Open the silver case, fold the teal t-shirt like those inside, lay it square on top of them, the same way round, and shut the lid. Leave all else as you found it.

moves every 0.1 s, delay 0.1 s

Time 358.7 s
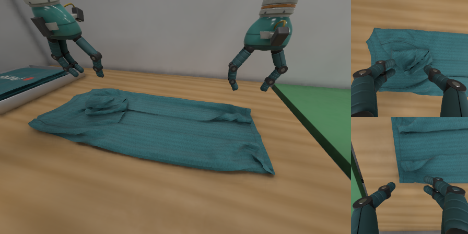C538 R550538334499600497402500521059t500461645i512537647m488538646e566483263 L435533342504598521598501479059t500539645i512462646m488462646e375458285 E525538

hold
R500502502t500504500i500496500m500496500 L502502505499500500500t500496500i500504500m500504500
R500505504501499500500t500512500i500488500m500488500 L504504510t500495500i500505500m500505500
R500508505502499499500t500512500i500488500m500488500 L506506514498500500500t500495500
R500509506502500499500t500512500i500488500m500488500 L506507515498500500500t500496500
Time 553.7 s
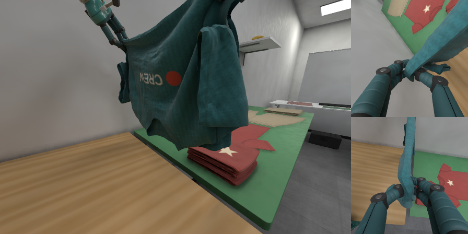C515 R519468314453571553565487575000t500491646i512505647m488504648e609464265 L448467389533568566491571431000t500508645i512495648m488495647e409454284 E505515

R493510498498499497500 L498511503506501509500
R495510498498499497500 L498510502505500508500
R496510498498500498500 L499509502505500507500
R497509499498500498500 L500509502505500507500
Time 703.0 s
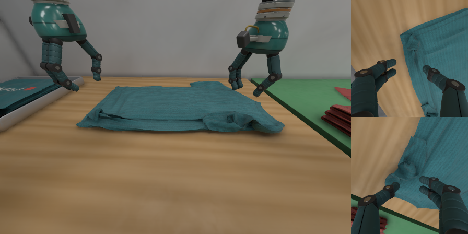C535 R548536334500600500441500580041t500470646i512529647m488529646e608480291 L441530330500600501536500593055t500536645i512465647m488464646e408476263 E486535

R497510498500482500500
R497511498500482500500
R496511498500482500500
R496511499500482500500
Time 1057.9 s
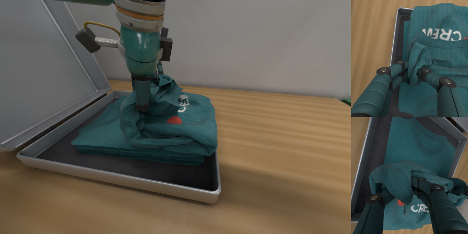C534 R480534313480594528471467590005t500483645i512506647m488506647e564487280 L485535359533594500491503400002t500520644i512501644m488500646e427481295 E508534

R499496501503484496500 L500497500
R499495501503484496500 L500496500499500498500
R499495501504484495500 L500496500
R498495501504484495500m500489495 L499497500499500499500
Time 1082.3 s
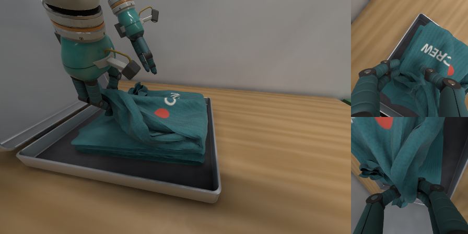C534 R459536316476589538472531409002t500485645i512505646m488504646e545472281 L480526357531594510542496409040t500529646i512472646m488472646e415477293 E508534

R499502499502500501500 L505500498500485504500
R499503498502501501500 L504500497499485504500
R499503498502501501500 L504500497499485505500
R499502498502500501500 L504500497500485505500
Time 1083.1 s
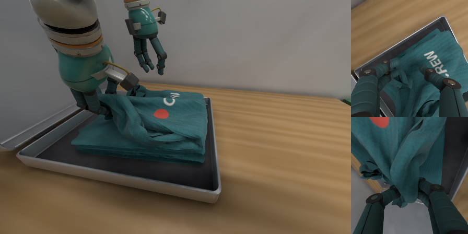C534 R458538315474586544470536412002t500485645i512504646m488504646e546474281 L483526355511598519576503435040t500529646i512472646m488472646e420473294 E508534

R500502499502500501500 L503501496499486504500
R499502499502500501500 L503500496500487504500
R500503499502500501500 L501500496500487505500
R499502499502500501500 L501501495499487505500
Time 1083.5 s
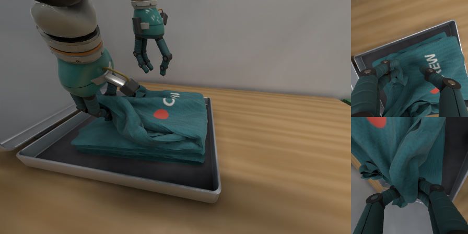C534 R458539314473585546469538413002t500485645i512504646m488504646e546475281 L483527353501598519587509452040t500529646i512472646m488472646e424472295 E508534

R500502499502500501500 L502501495499488504500
R500502499502500501500 L502501496500489503500
R500502500502500501500 L501501496500489503500
R499502500 L500500496500490503500
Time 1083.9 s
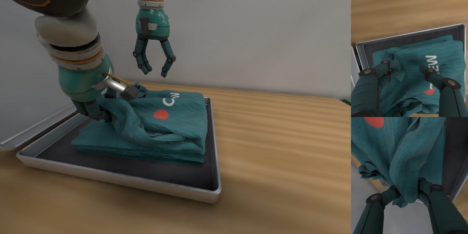C534 R458540314472583549468540414002t500485645i512504646m488504646e547476281 L484527351493598518594513468040t500529646i512472646m488472646e428471296 E508534

R499502500501501500500 L501500496500491503500
R500502499501501500500 L501501496500491503500
R500501499502500501500 L500501497500492503500
R500501500 L500501497500493503500
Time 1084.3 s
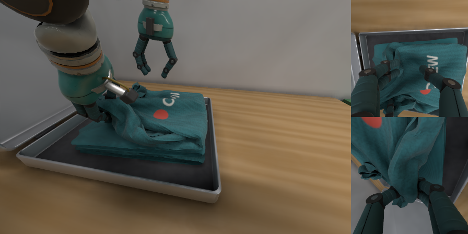C534 R458541314472582550467541415002t500485645i512504646m488504646e546476281 L484527350485597517597518482040t500529646i512472646m488472646e431471296 E508534

R500501500t500524487i500481489m500482490
Rt500520490i500484492m500485492
Rt500514494i500489495m500490495
hold
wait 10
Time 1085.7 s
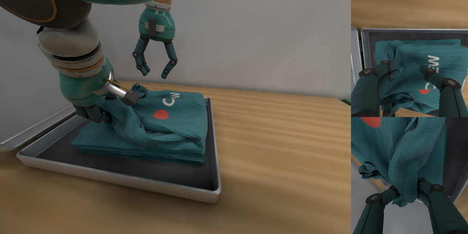C534 R458541314472582551467541415003t500484645i512505646m488504646e547477281 L484528349484597516597519484040t500529646i512472646m488472646e432471297 E508534

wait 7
L497501501499501499500t500496500i500503500m500503500
L494502502499502498500t500495500i500505500m500504500
L491503504499502498500m500504500
L491504504500503498500t500492498i500505499m500505499
L491505504500503498500t500499500i500501500m500502500
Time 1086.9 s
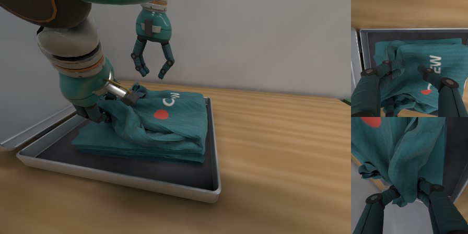C534 R458541314472582551467541415003t500484645i512505646m488504646e547477281 L481529350487598515597516481032t500525646i512476646m488476646e428472296 E508534

L491506504499504498500
L491507504499504498500
L492507504499504497500
L493508502499504497500
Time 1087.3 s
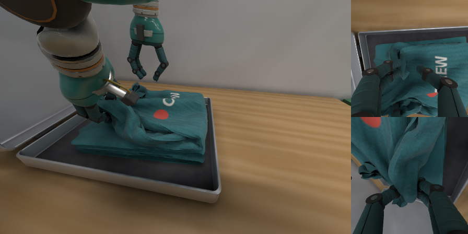C534 R458541314472582551467541415003t500484645i512505646m488504646e547477281 L478531352491598515596513475030t500524645i512477646m488477646e424473295 E508534

L494509502499504497500
L496509501
L498509501
L498511500
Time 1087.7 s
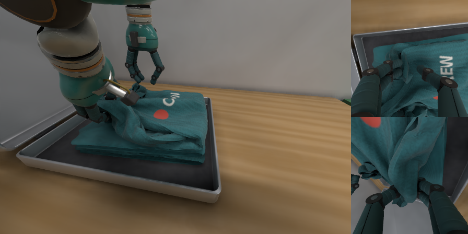C534 R458541314472582551467541415003t500484645i512505646m488504646e547477281 L476535352495599514595509471030t500524646i512477646m488477646e422476295 E508534

L499512500
L499511500
L499510500
L499509500
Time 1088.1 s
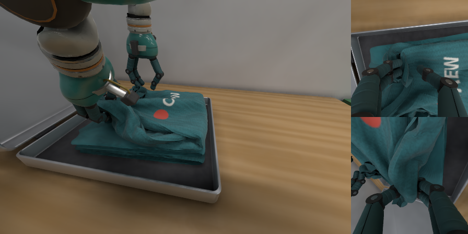C534 R458541314472582551467541415003t500484645i512505646m488504646e547476281 L475540352495599514595509471030t500524646i512477646m488477646e422478295 E508534

L500508500
L500505500
hold
hold
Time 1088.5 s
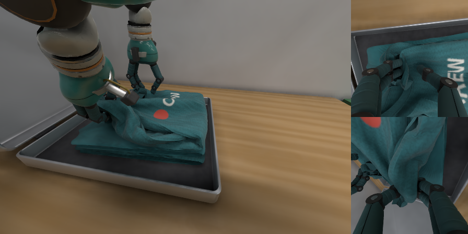C534 R458541314472582551467541415003t500484645i512505646m488504646e547477281 L475542352495599514595509471030t500524646i512477646m488477646e422479294 E508534

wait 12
L499501500t500495500i500504500m500504500
L499502500
L499503500t500495500i500504500m500504500
L499502500t500495500i500504500m500504500
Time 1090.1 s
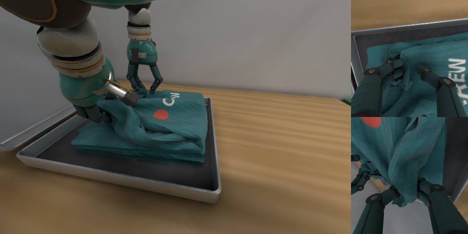C534 R458541314472582551467541415003t500484645i512505646m488504646e547477281 L474543352495599514595509471021t500519646i512481646m488481646e422479294 E508534

Lt500495500i500504500m500504500
Lt500495500i500504500m500504500
L500501500t500495500i500504500m500504500
Lt500495500i500504500m500504500
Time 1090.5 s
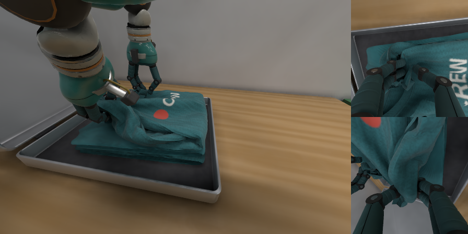C534 R458541314472582551467541415003t500484645i512505646m488504646e547477281 L474543352495599514595509471012t500514646i512485646m488485646e422479294 E508534

Lt500495500i500504500m500504500
Lt500495500i500505500m500504500
Lt500495500i500505500m500504500
Lt500495500i500505500m500504500
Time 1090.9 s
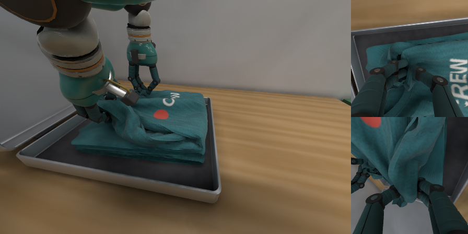C534 R458541314472582551467541415003t500484645i512505646m488504646e547477281 L474544352495599514595509471001t500508646i512490647m488489646e422480294 E508534

Lt500495500i500505500m500504500
Lt500495500i500505500m500505500
Li500505500m500506500
Lt500497499i500506499m500507499
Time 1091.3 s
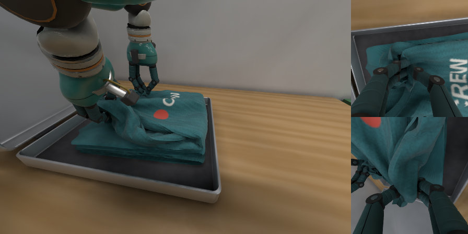C534 R458541314472582551467541415003t500484645i512505646m488504646e547477281 L474544352495599514595509471000t500506647i512493648m488491648e422480294 E508534

Li500507499m500508499
Lt500495498i500503498m500504498
Lt500483491i500511494m500512494
Lt500472484i500520489m500521489
Lt500466476i500526485m500527484
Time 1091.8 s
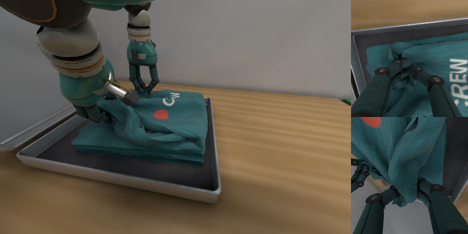C534 R458541314472582551467541415003t500484645i512505646m488504646e547477281 L474544352495599514595509471000t500504646i512497646m488493648e422480294 E508534

Lt500467477
hold
hold
Lm500527485
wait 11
L500497500
L499495500
L498493500
L498493501
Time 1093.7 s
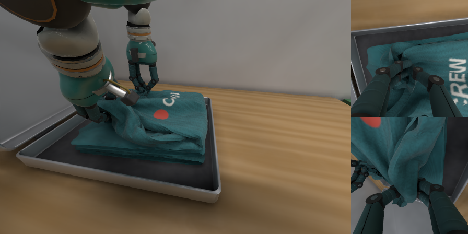C534 R458541314472582551467541415003t500484645i512505646m488504646e547477281 L474542352495599514595509471000t500504646i512497646m488493648e421479294 E508534

L498493501
L497494501500500501500
L495495502500500502500
L494495502500500502500
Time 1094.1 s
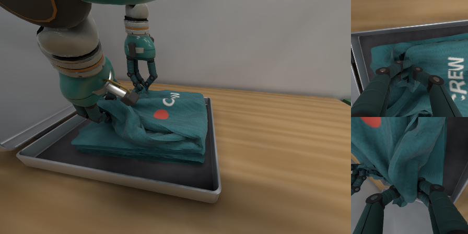C534 R458541314472582551467541415003t500484645i512505646m488504646e547477281 L473539353494599514595510471000t500504646i512497646m488493648e421477294 E508534

L493496503500500503500
L493496503500500503500
L493497503500500502500
L493498503500500502500
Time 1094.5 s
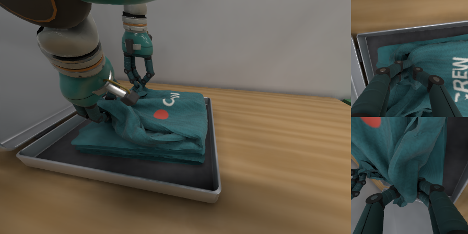C534 R458541314472582551467541415003t500484645i512505646m488504646e547476281 L470538354490599514595513471000t500504646i512497646m488493648e421476295 E508534

L493499503500500502500
L494499503501500502500
hold
hold
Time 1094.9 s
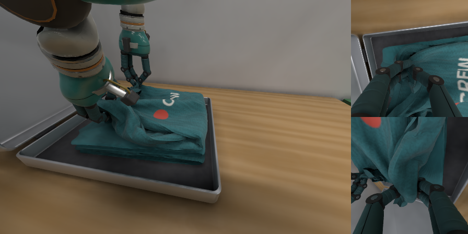C534 R458541314472582551467541415003t500484645i512505646m488504646e547476281 L467537355488598515594516471000t500504646i512497646m488493648e420475294 E508534

hold
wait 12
L499500500499503500500
L499499501499506501500
L499499502499507501500
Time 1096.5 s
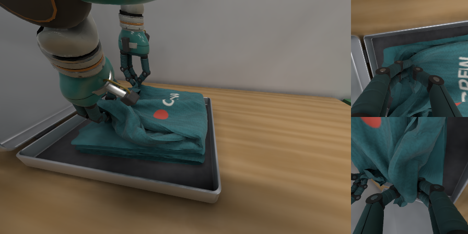C534 R458541314472582551467541415003t500484645i512505646m488504646e547476281 L467537355488598515593516467000t500504646i512497646m488493648e420475294 E508534

L499499502499509501500
L499500502498510502500
L498499502498510502500
L499499502498511502500
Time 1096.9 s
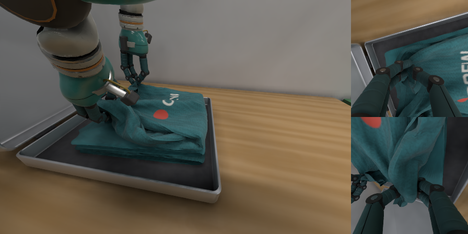C534 R458541314472582551467541415003t500484645i512505646m488504646e547476281 L467537356488598514587517454000t500504646i512497646m488493648e421475295 E508534

L498499502498512502500
L499500502498512502500
L499500502498513502500
L499499503498513502500
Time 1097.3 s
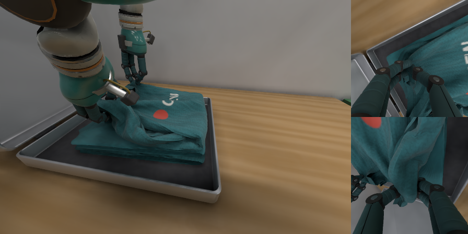C534 R458541314472582551467541415003t500484645i512505646m488504646e547477281 L466537357487598513577518438000t500504646i512497646m488493648e422474295 E508534

L498499503498514502500
L498500502498514502500
L498500502498514502500
L499499503498514502500
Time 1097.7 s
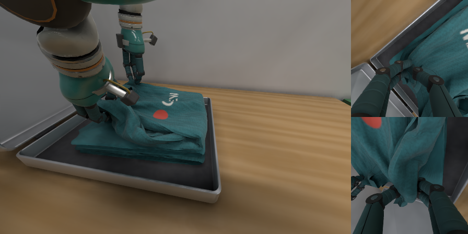C534 R458541314472582551467541415003t500484645i512505646m488504646e547477281 L465536358487598513562518423000t500504646i512497646m488493648e422473295 E508534

L499500503498515502500
L499501502498515502500
L498501502498515502500t500471479i500515491
L499500503498514502500t500473481
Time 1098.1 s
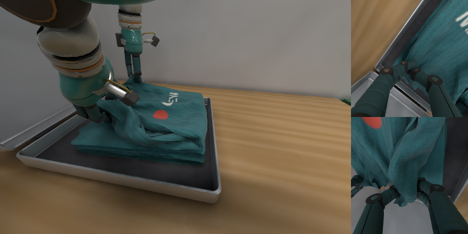C534 R458541314472582551467541415003t500484645i512505646m488504646e547477281 L464536359487598513540517410000t500499644i512508641m488490648e423473295 E508534

L499500503497514502500
L499500502497514502500
L498500502498514502500
L499501502499514502500
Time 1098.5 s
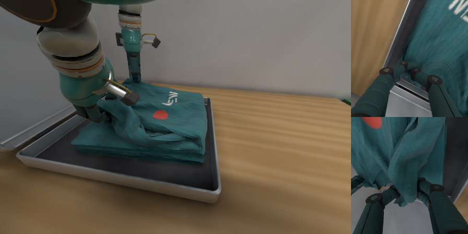C534 R458541314472582551467541415003t500484645i512505646m488504646e547476281 L464536360487598512522515404000t500499644i512507641m488490648e424473295 E508534

L499501503498513502500
L499501503498512502500
L499501502498512501500
L499501501499512501500
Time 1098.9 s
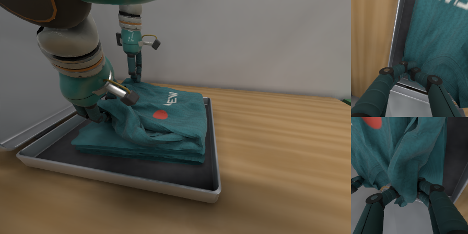C534 R458541314472582551467541415003t500484645i512505646m488504646e547476281 L464537361487599512504512401000t500499644i512507641m488490648e425473296 E508534

L499501501499511502500
L499501502498510502500
L500501502498509501500
L500501501499508501500
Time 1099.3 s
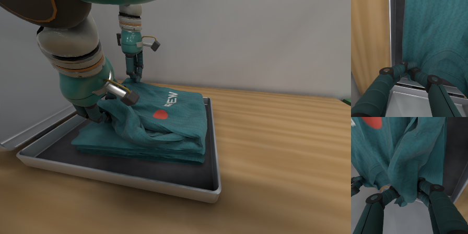C534 R458541314472582551467541415003t500484645i512505646m488504646e547476281 L463537362487599511487510401000t500499644i512507641m488490648e426473296 E508534

L500501501499507501500
hold
hold
hold
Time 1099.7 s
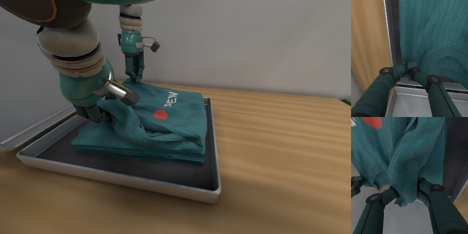C534 R458541314472582551467541415003t500484645i512505646m488504646e547477281 L463538362487599511482509402000t500499644i512507641m488490648e426473296 E508534

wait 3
R499500500501501499500 L499500500
R499501499501501498500 L498500499
R498502499501500497500 L498501499
R498502499501500497500 L498501499501500500500
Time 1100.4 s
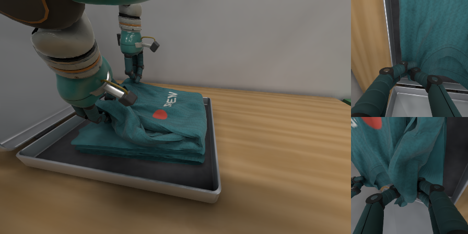C534 R457541314475582552468543416003t500484645i512505646m488504646e545476281 L463538362487598511482509402000t500499644i512507641m488490648e426473296 E508534

R498501499502501497500e491495499 L498501499
R498501498502501497500 L498501499
R498502498502501496500 L498501499
R498503498502501496500 L497502499
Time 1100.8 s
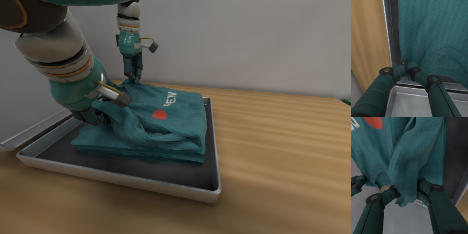C534 R457542313480581555469547418003t500484645i512505646m488504646e541475280 L462538361487598512482510402000t500499644i512507641m488490648e424473295 E508534

R497502498502501496500 L497501499501499500500
R497502498502501496500 L497501499
R498502498502501496500 L497501499
R497502498502500496500 L498502498
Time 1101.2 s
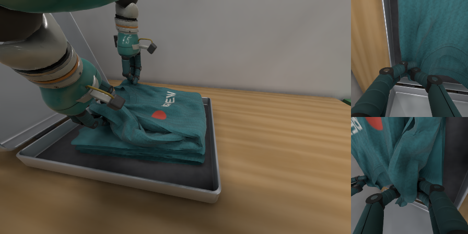C534 R456543312484581557470551419003t500484645i512504646m488504646e536475279 L461539361487598513483510402000t500499644i512507641m488490648e422473295 E508534

R497502499503500496500 L498502498501500499500
R497502498503501496500 L497502499
R497502498502501495500 L496501499
R497502498502501495500 L497501499
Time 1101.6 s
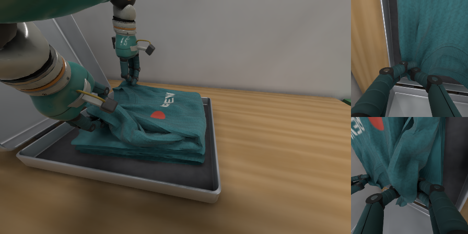C534 R455544312490579560473556422003t500484645i512504646m488504646e531475278 L460540360488598514483512402000t500499644i512507641m488490648e420474294 E508534

R498502498502501496500 L498501498501499500500
R498502498502501496500 L498501498
R498502498502501496500 L498501499
R497502498502501497500 L497501499
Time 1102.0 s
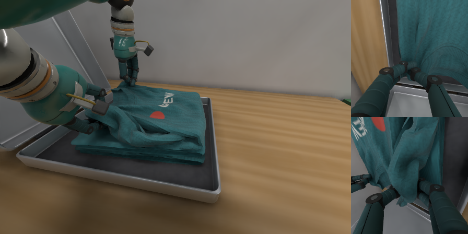C534 R454545311496578563475560424003t500484645i512504646m488504646e527475276 L459540360488598514484512402000t500499644i512507641m488490648e418474294 E508534

R498502499502500497500 L497501499
R498501499501500497500 L498501499501500500500
R498501498501500497500 L499501499
R499501499501501498500 L499501499
